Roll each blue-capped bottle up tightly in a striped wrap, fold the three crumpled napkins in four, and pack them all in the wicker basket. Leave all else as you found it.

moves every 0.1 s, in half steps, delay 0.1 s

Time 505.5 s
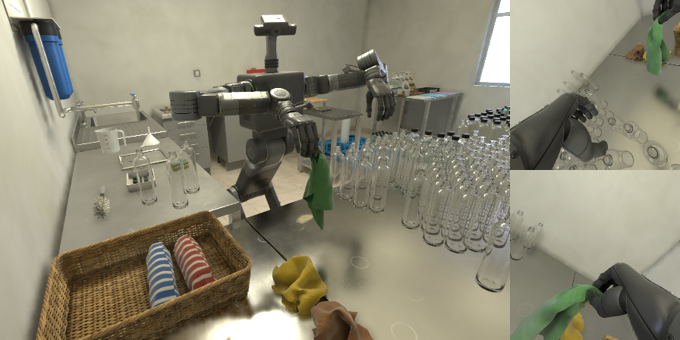C522 R538565439516590459533456417000t518546621i519560626m503557625r487552621l472554609e443530468 L613554509500600500480500598051t515486624i521420625m504420625r487419622l473417610e648525599

R442504495515502505500
R436508495518502507500
R436514495520504506500
R438520496522504508500
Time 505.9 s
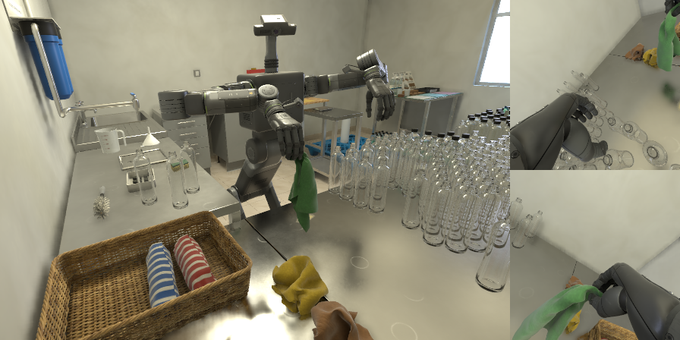C522 R526567438512594469533466412000t518546621i519560626m503557625r487552621l472554609e433531473 L612554509500600500480500598051t515486624i521420625m504420625r487419622l473417610e648525599

R442530497522504510500
R449538500522504510500
R460550502522506508500
R472558504520508506500
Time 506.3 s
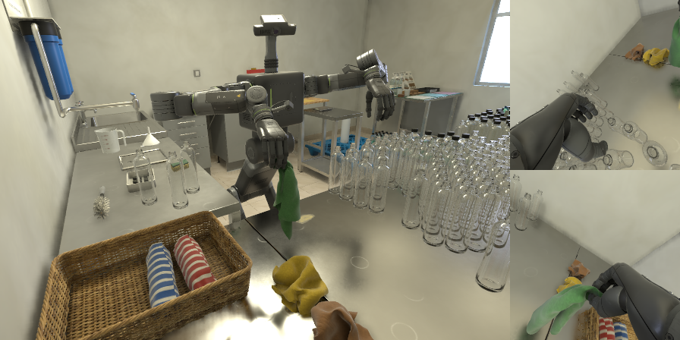C522 R514574438506598483532482407000t518546622i519560626m503557625r487552621l472554609e425532478 L612554509500600500480500598051t515486624i521420625m504420625r487419622l473417610e648525599

R486564503513506505500e502506498
R501564504509504502500e509504492
R518560507506502501500
R531556510504500501500
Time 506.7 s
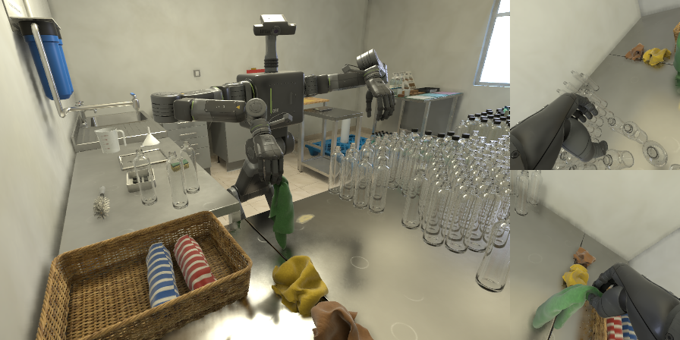C522 R512587439502600492529492405000t518546622i519560626m503557625r487552621l472554609e425533479 L612554509500600500480500598051t515486624i521420625m504420625r487419622l473417610e648525599

R541550512
R547548513
R552542514
R554538516502500500500
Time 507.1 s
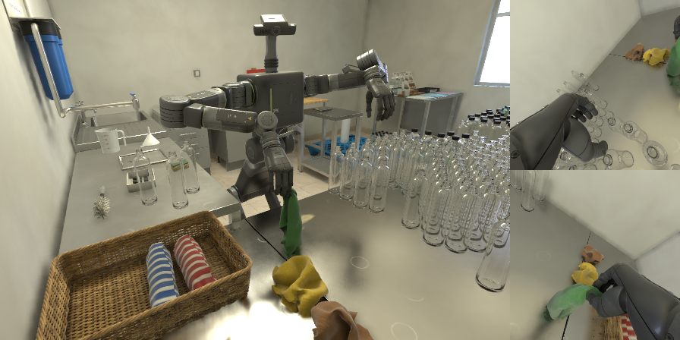C522 R520597441502600494529494405000t518545622i519560626m503557625r487552621l472554609e432536473 L612554509500600500480500598051t515486624i521420625m504420625r487419622l473417610e648525599

R554536516
R554536516e562512473
R556536515
R556536515
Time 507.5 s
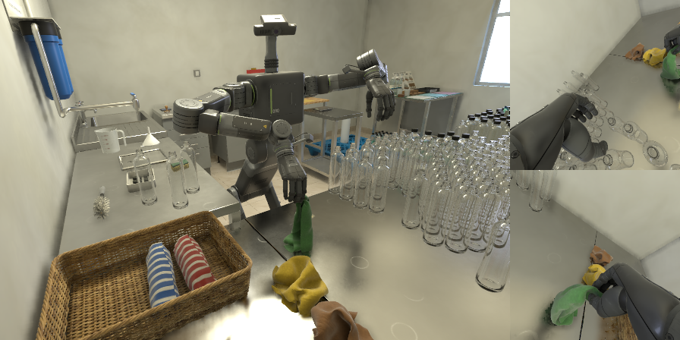C522 R531605444502600495529495404000t518545622i519560626m503557625r487552621l472554609e444539468 L612554509500600500480500598051t515486624i521420625m504420625r487419622l473417610e648525599

R554538516500500502500
R550540514
R550542514500500500500
R550542514
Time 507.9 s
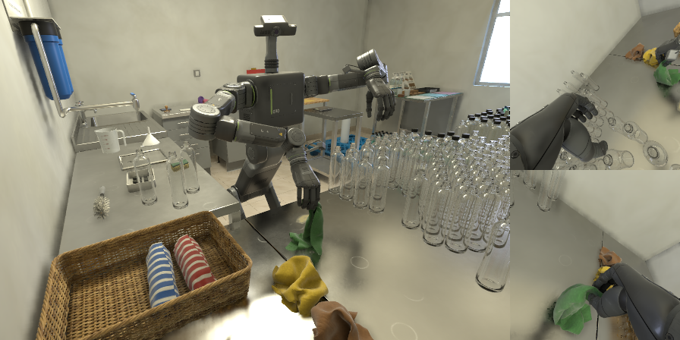C522 R542614446501600495529495404000t518545622i519560626m503557625r487552621l472554609e457544464 L612554509500600500480500598051t515486624i521420625m504420625r487419622l473417610e648525599

R550540514
R552540514e561524498
R554540514e564526501
R552540514e560526504
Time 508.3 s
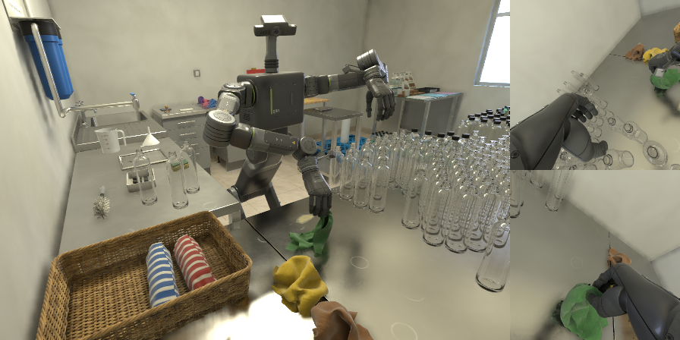C522 R553622449501600495529495404000t518545622i519560626m503557625r487552621l472554609e469549463 L612554509500600500480500598051t515486624i521420625m504420625r487419622l473417610e648525599

R552540514e558528507
R551538512
R549536512
R543530510
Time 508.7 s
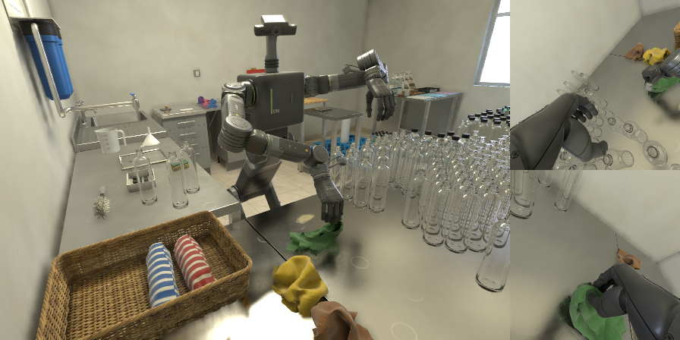C522 R564631451501600495529495404000t518545622i519560626m503557625r487552621l472554609e481555464 L613555509500600500480500598051t515486624i521420625m504420625r487419622l473417610e648525599

R532524508
R524516505
R513508505
hold
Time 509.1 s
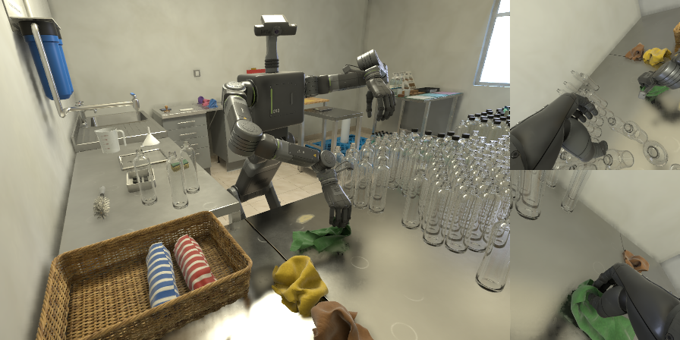C522 R570636453501600495529495404000t518545622i519560626m503557625r487552621l472554609e489559466 L613554509500600500480500598051t515486624i521420625m504420625r487419622l473417610e648525599

hold
hold
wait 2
R498498498
hold
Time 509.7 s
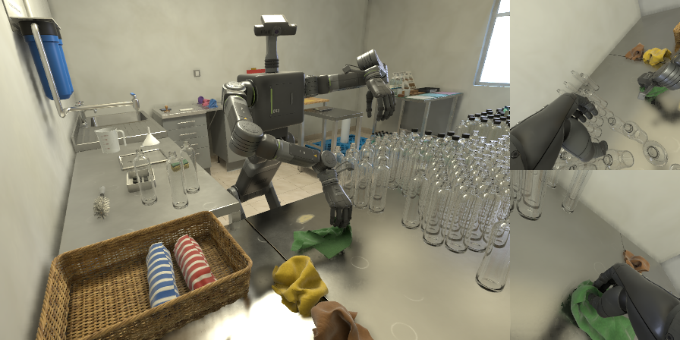C522 R570636453501600495529495404000t518545622i519560626m503557625r487552621l472554609e489560467 L613554509500600500480500598051t515486624i521420625m504420625r487419622l473417610e648525599

hold
hold
R505498503500496498500
R513502505499492496500
R522506508501488496500
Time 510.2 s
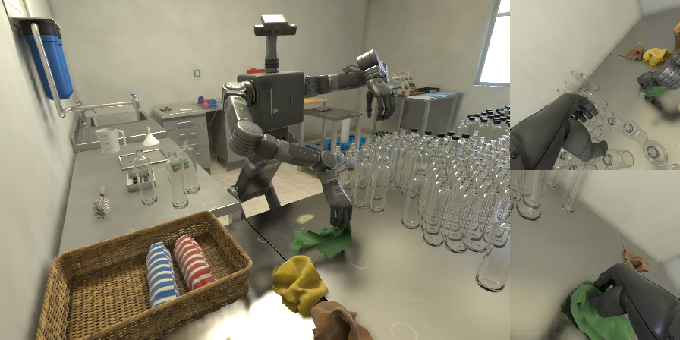C522 R571636453502600495530495405000t518545622i519560626m503557625r487552621l472554609e489560467 L613554509500600500480500598051t515486624i521420625m504420625r487419622l473417610e648525599

R526508509501484496500
R528510509503484495500e513500504
R527512511503484495500
R525512511503484493500
